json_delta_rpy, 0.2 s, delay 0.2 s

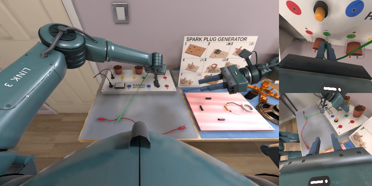R 404 -277 157, 22 80 -56, 97 -26 1, 36. L 604 -105 77, 65 -18 -74, 26 97 -1, 10. Base. Head 0 49. Camera 108 0 442, 66 0 -75, 0 -100 0

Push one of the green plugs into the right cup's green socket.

{"left": {"position": {"x": 0.0, "y": -0.2, "z": -2.0}, "rotation": {"roll": 0.5, "pitch": 0.5, "yaw": 0.0}, "grip": 0.00}}
